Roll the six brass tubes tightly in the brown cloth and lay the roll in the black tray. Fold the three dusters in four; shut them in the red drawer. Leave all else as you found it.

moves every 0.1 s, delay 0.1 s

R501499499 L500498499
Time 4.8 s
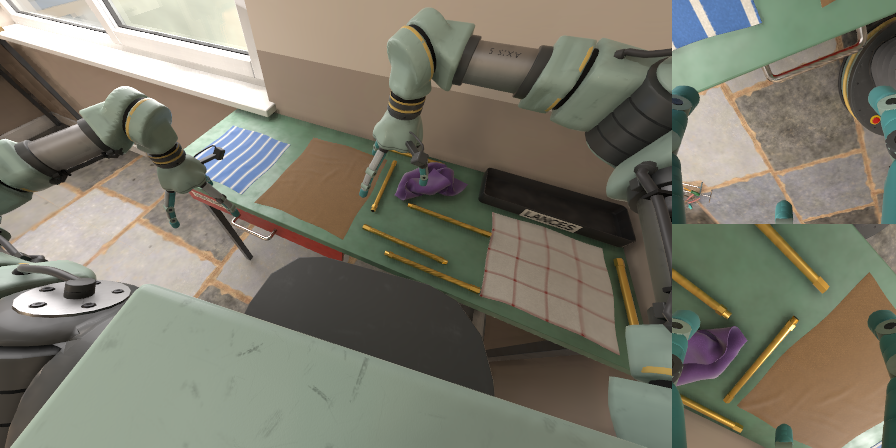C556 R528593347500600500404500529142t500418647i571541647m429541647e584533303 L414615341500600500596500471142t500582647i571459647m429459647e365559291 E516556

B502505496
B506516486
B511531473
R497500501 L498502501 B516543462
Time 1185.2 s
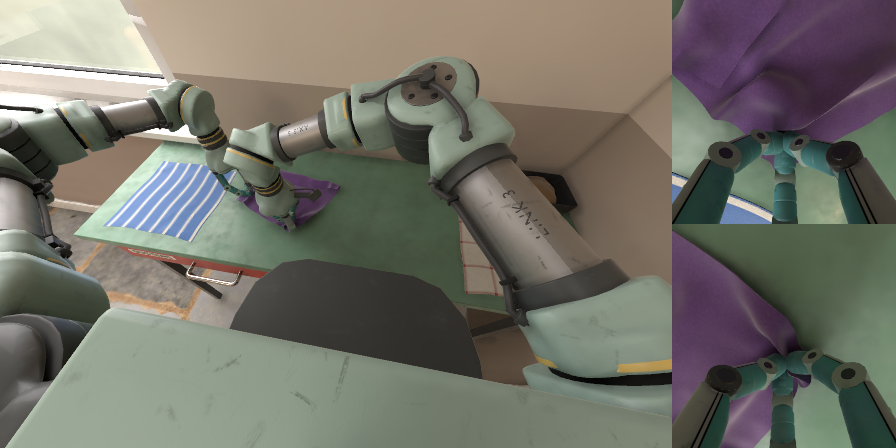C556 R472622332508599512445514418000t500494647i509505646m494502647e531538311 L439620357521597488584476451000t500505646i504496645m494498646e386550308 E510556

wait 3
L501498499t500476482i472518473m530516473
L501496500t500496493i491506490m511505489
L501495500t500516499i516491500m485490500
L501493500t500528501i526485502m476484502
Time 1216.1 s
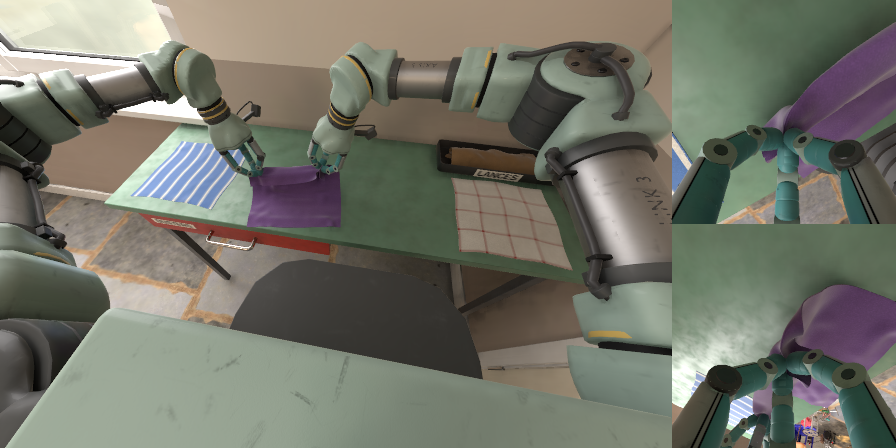C556 R494600362469593517476510403000t500494647i509505646m494502647e572533313 L450604361524597495597476492000t500508647i509496646m495501644e389543309 E510556

R507522531503501503500 L506517529
R507522531 L506518529
R507522532502500502500 L506517529
R507521531 L506517529
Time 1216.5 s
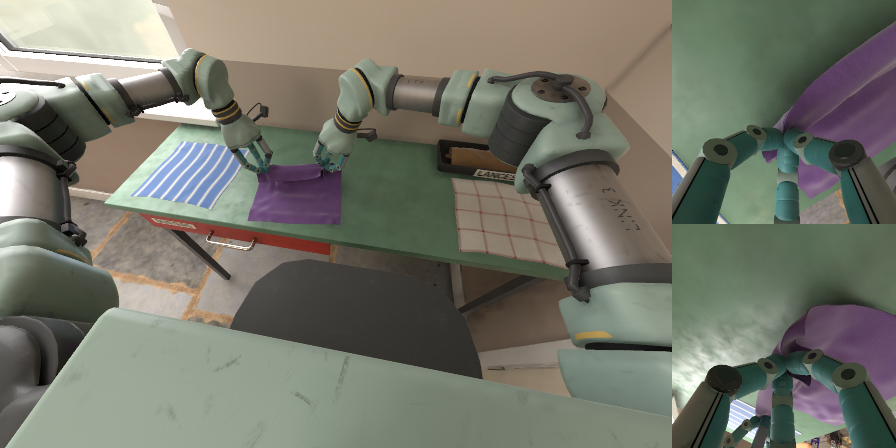C556 R496607372466592519475511404000t500494647i509505646m494502647e570541315 L451610371524597495597476492000t500508647i509496646m495501644e396546315 E510556

R506518527 L505514525
R505514521 L504511519
L503506511
R502503505
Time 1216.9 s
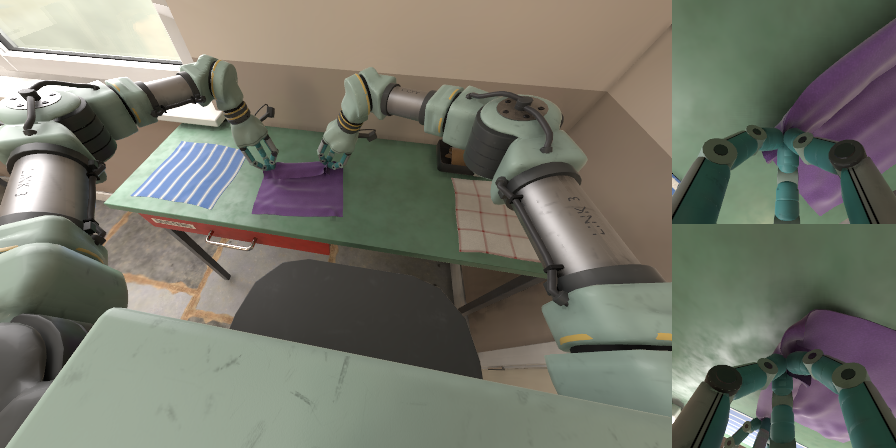C557 R498613381466592520475511404000t500494647i509505646m494502647e564548315 L453615379524597495597476492000t500508647i509496646m495501645e403548320 E510556

hold
L501499499
hold
hold
hold
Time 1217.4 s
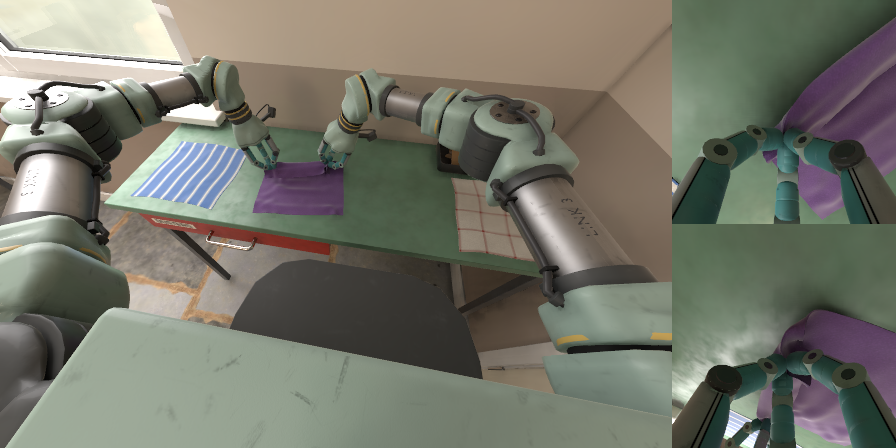C556 R498614382466592520475512404000t500494647i509505646m494502647e562549316 L453616380524597496597476492000t500508647i509496646m495501645e404549321 E510556

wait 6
R500494496500500499500 L500495497
R500489494499499498500 L500492495
R499480490498499496500 L499486493
R498474487498498495500 L499483491
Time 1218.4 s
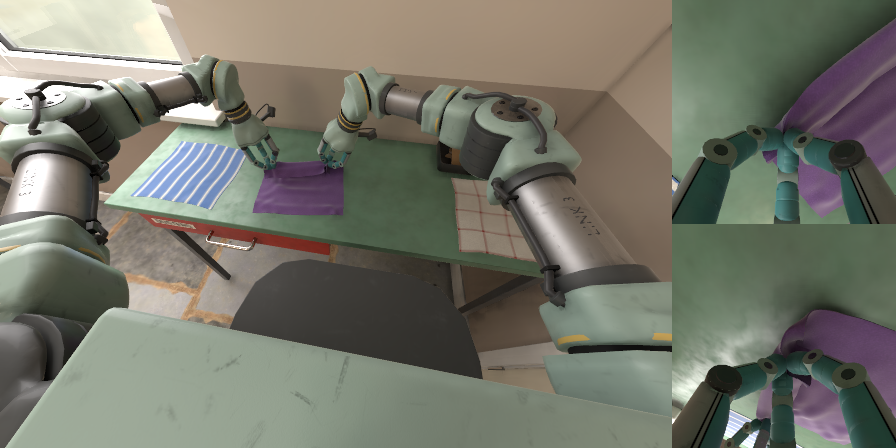C557 R498613381467592519475511404000t500494647i509505646m494502647e562548315 L453615379524597496597476492000t500508647i509496646m495501644e404549320 E510556

R497471485498497494500 L498481490
R497472484498497493500 L498481488
R497477481498497492500 L498484486
R497484477498497492500 L499488484501499500500
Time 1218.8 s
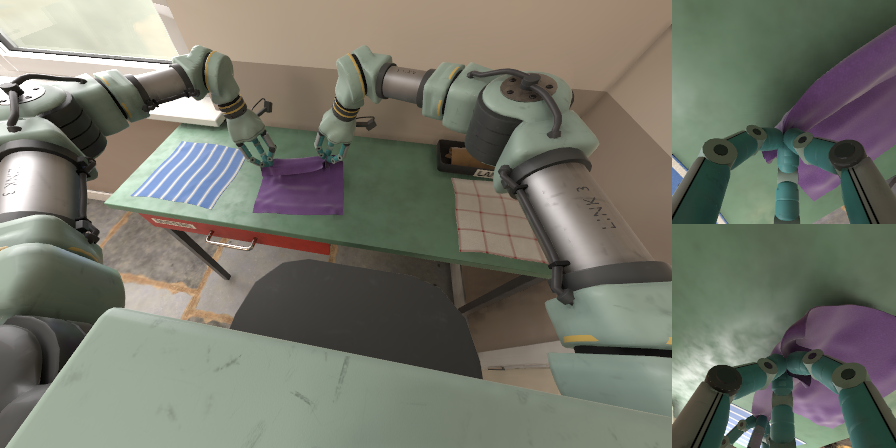C556 R497604377472595517479511403000t500494647i509505646m494502647e561541315 L452610376524597496597476492000t500508647i509496646m495501644e401546319 E510556

R497491473499496492500 L498494481501498500500
R496498470499496491500 L498498479501497500500
R496502468500496491500 L498500478501497500500
R496504467500496491500 L498501478501497500500
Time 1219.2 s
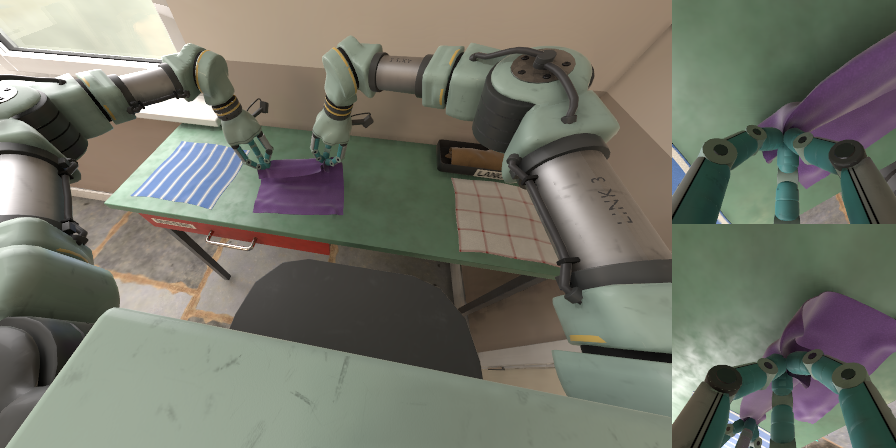C556 R496602369481597514484511402000t500494647i509506646m494502647e560535315 L451608371524597497597476494000t500508647i509496646m495501644e397545315 E510556

R496507468500496491500 L498503479
R497510470500496492500 L498506480500498500500
R497514472500496492500 L499509481
R498518473500496492500 L499512483500499500500
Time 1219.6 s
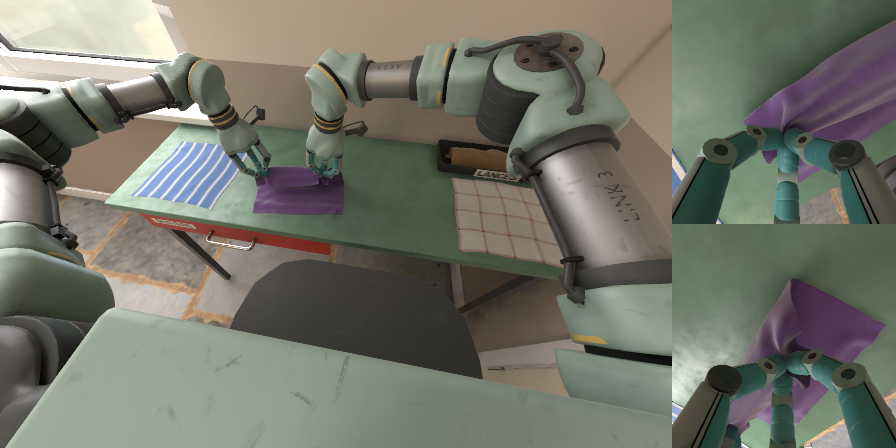C556 R495605360489598514489513401000t500494647i509506646m494502647e559531314 L451610365524597499597476496000t500508647i509496646m495501644e392546312 E510556

R498520474500496492500 L499513484
R498520475500496492500 L499513485
R498517479500497494500 L499512486
R498514483500497495500 L499509488
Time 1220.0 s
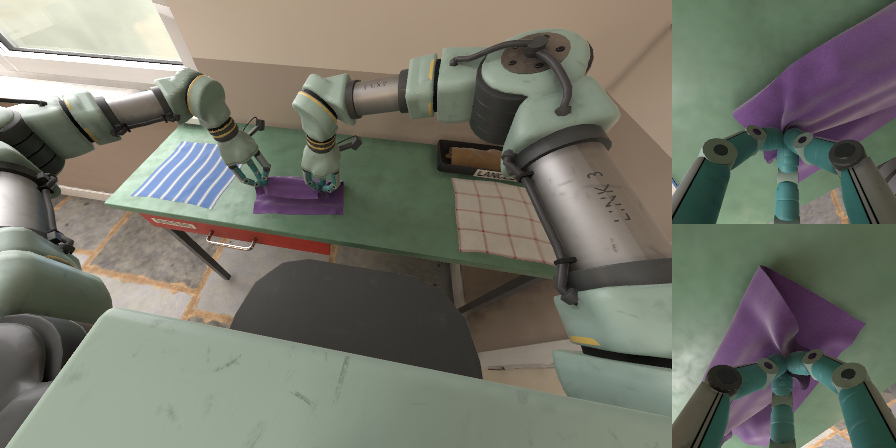C556 R494611352497599514494514401000t500494647i509506646m494502647e557531314 L450614360524597499597476497000t500508647i509496646m495501644e389548309 E510556

R499508489 L500505492
hold
hold
R501499498
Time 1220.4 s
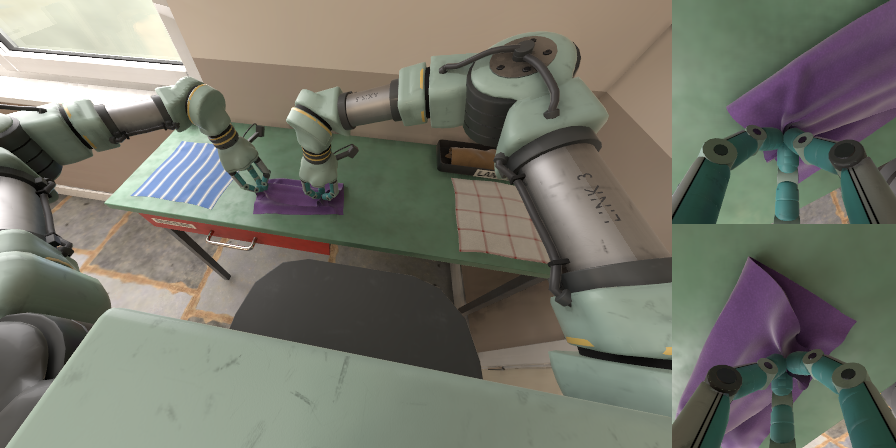C556 R494614349500599514497514401000t500494647i509506646m494502647e555532314 L450616358524597499597476497000t500508647i509496646m495501644e388549308 E510556

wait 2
R501501497 L501500497
R501503495501500500500 L501501496
R501507493502499500500 L501504493500499500500
R501510491 L501505491
R501512490502499500500 L501507490501498500500
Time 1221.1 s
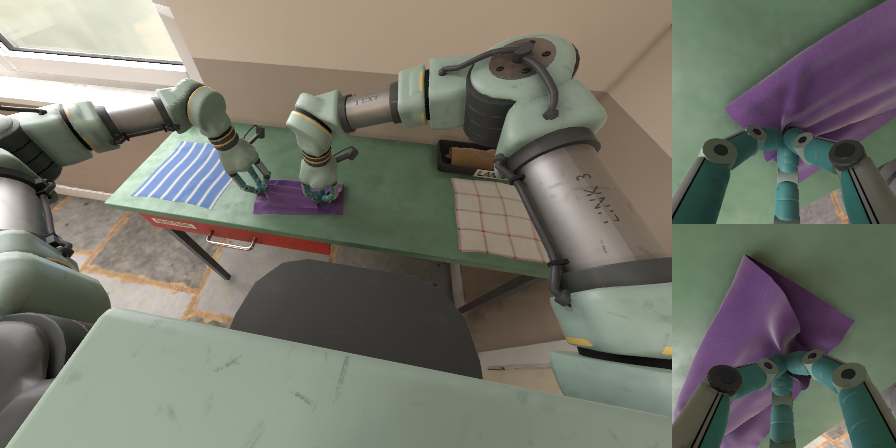C556 R494615348500599515497515401000t500494647i509506646m494502647e555533314 L450617357524597499597476497000t500508647i509496646m495501644e387550307 E510556

R501512491502499500500 L502508491
R501511493 L502508493
R501509496 L501507496
R501506498
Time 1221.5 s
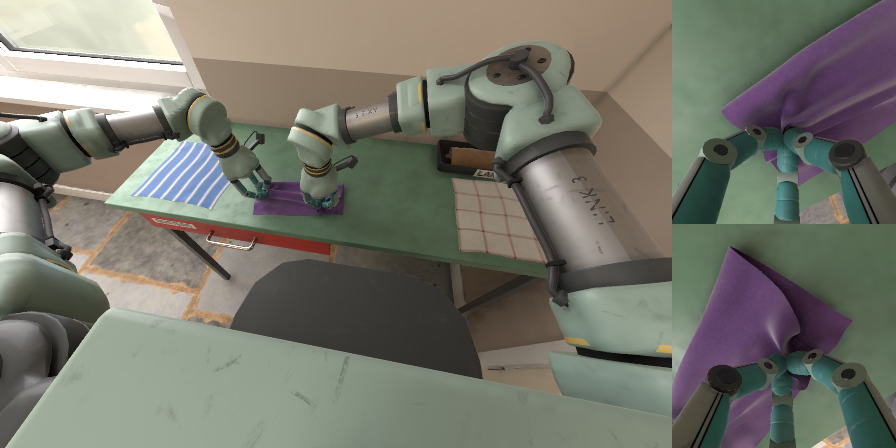C556 R494619346500599517498517401000t500494647i509506646m494502647e556534315 L450620355524597500597476499000t500508647i509496646m495501644e386551306 E510556

hold
Rm536481464
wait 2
R502500499t500526481i469482473m532483469 L501500498t500473480i469517473m528512475
R503500500t500506492i487492488m513495487 L502500496t500493492i488507489m509501491
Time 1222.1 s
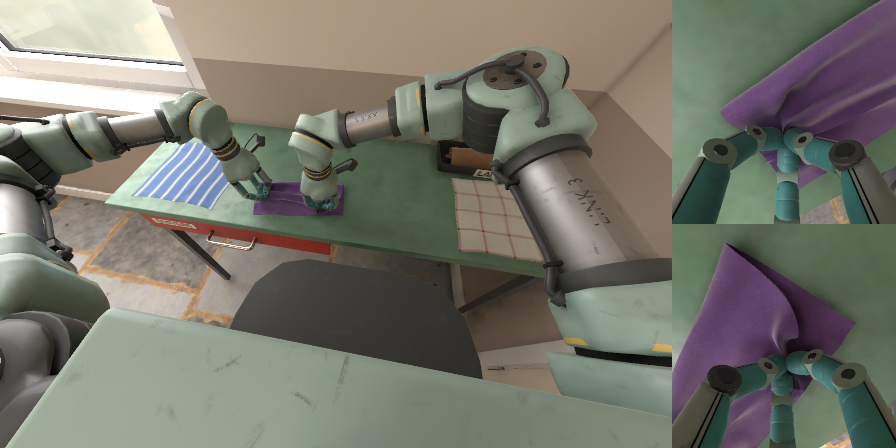C556 R493621346500599517498517401000t500494647i509505646m494501647e555535315 L450621355525597500597475499000t500508647i509496646m495501644e386552306 E510556

R505500501t500482500i510506499m487509498 L503500495t500515498i512492499m484487501e502498502
R505500501t500476500i519511501m478515500 L503499494t500521500i521487501m475482503
R505498501t500475501i522513502m475517501 L503498495t500525501i525485502m472480504
R505498501t500484501i516509502m483511502 L503497495t500517501i523486502m483488502
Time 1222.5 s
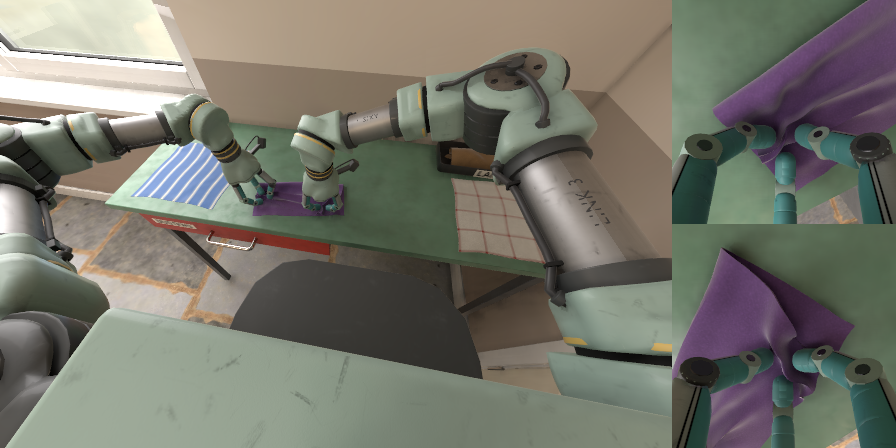C557 R491621349500599517498517401028t500476646i518511645m482510645e552535317 L447621356524597500597476498029t500524646i519490645m480490645e382552309 E510556

R505499501t500494500i512507501m491506501 L503499495t500507500i517490501m490493501
R505499502i509505501m495503501 L502500495i513492501m494495501
R505500502i508504501 L502500495
R505500501 L502500495i506496501
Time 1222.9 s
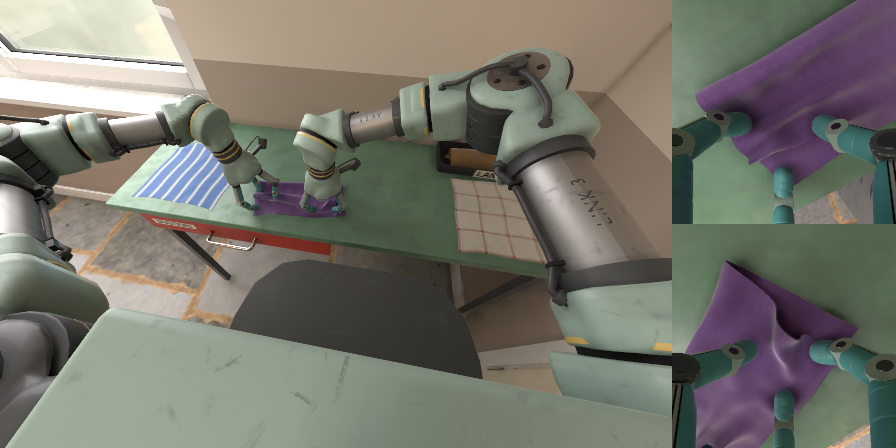C557 R492621350500599517498517401051t500467646i529517645m470517646e553535318 L448621355524597500597476498057t500535646i535480645m470482646e382551309 E510556

R505500501i506503502m498501501 L503500494i504497502
R505500501i505502502m499501501 L503500494499500500500i502498502m496499501
R506500501m500500501 L503500494i500499502
R506500502i504501502 L503500494i497500502m498500501
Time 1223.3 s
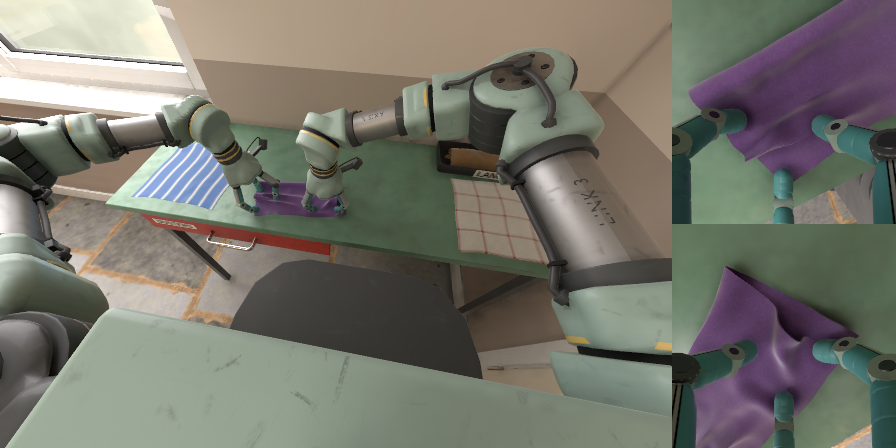C557 R493621350500599517498517401053t500467646i530518646m469518647e554535318 L448620354524597501597476498061t500535646i538479646m468481646e381551309 E510556

R506500502m501500500 L503500494i496500501
R505500502i504500502m501500500 L503500494i495501501m501501500
R505500501501500500500 L503500494i494501501m503501500
R505500501i503500501m501499500 L503500494
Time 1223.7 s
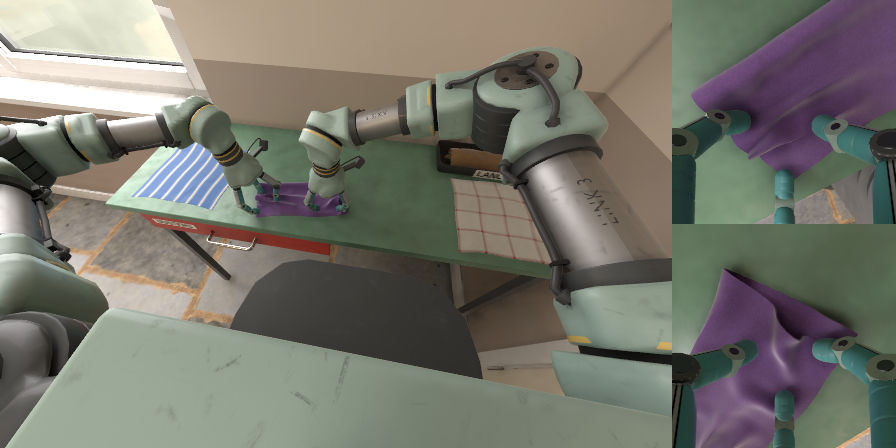C557 R494621351500599517498517401053t500467646i530518647m470518647e555535318 L449620353524597500597476498059t500535646i534481647m467481647e381551309 E510556

Ri503500501 Li495500500m503501500
Ri502501501 Li496500500
hold
Ri501501501m500499500 Li498500500
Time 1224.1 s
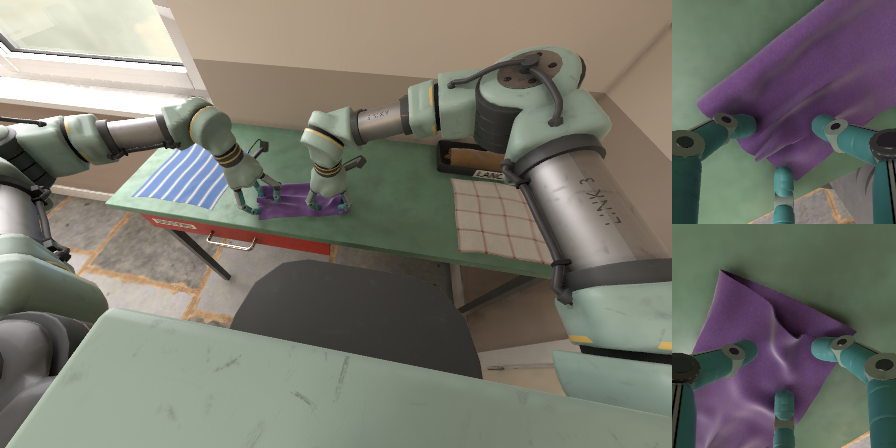C557 R495621352500598517498517402052t500467646i531517647m471517647e555535318 L450620352524597500597476498053t500535646i529483647m470483647e381551309 E510556

hold
Ri501501501m501499500
Li500499499
Ri500501501 Li501499499
R501497499 L501497499
R501490499 L501493499i502499500
R505481499i500501501 L500486499
R511472499m499500500 L499479499
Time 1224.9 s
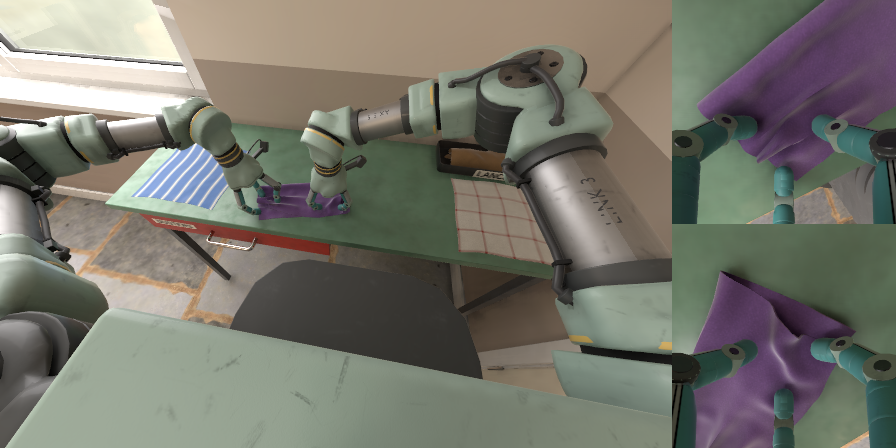C557 R495620352500598517498517402051t500467646i530517648m472516647e555535318 L450620352524597499597476498052t500535646i529483646m470483647e381551309 E510556

R519466499i499499499 L496475500
R524464499 L493473501
R528464499i499499499 L489473501i500501500
R529464498 L487473501
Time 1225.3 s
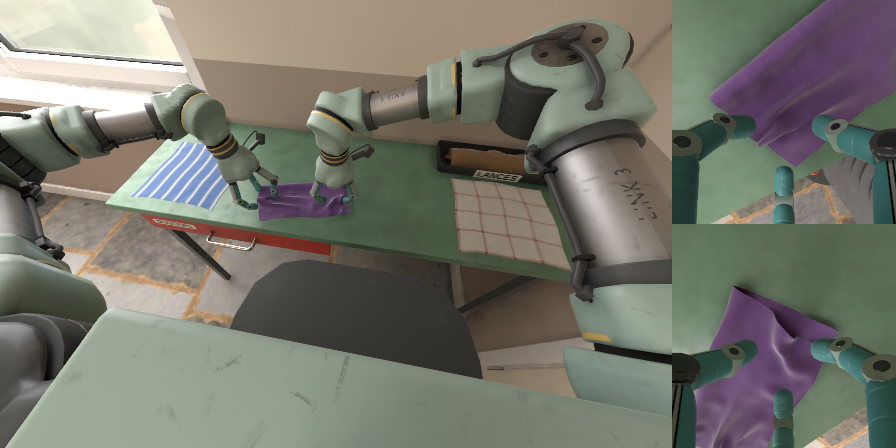C557 R500611352500598518498518402050t500467646i529517647m471516647e561528316 L449614352524597499597476498053t500535646i530482646m470483647e380548308 E510556

R527467498 L488476501
R523472498 L490479501
R517481499 L494485500
R510489499
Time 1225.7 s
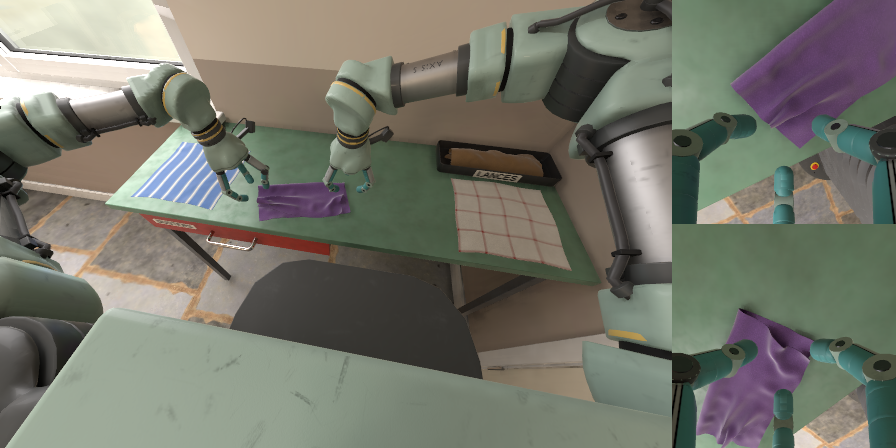C557 R508601351500598518498518402050t500467646i529517647m471516647e569521313 L444606352524597499597476498053t500535646i530483646m470483647e378545305 E510556

R505495499
L500498499
hold
hold
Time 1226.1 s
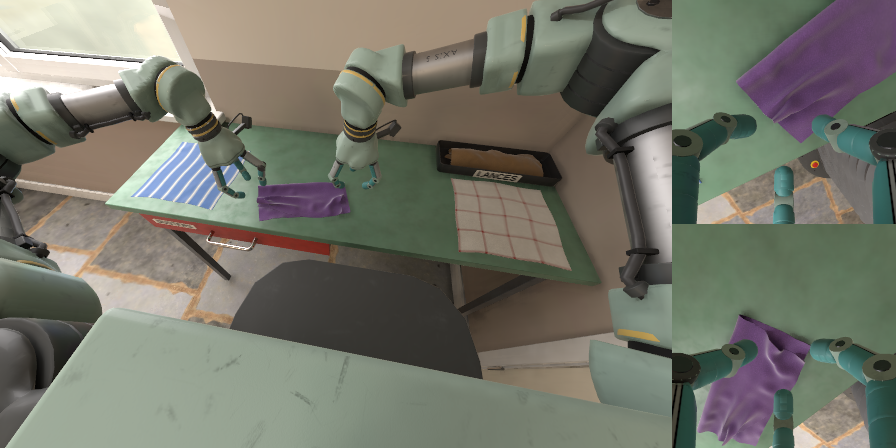C557 R510599351500598518498518402050t500467646i529517647m471516647e571519312 L443604353524597499597476498053t500535646i530483646m470483647e378544305 E510556

R496501501499500500500 L499499500500501498500t500498500i498501500m504502499
R491504503498500501500 L498500501500503495500t500492498i490505497m511506496
R482508506497500501500 L496502503499506491500t500497499i496502499m505503498
R476511508496500502500 L495504505498508488500t500501501i501499501m498499501
R472512510495500502500 L495504506497509486500
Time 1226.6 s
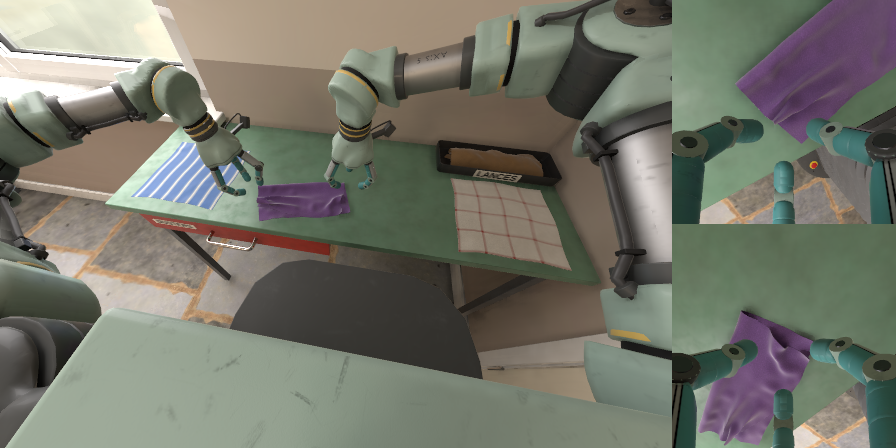C557 R507600353499599515498515401050t500467646i529517647m471516647e568521313 L443605353530595498595470495040t500530645i524486645m477487644e377545304 E510556

R471513511495500502500 L495505506497510485500
R470514511495500502500 L495504506498510485500
R470514511495500502500 L495504505498510485500
R470514510495500502500 L494504505498510485500
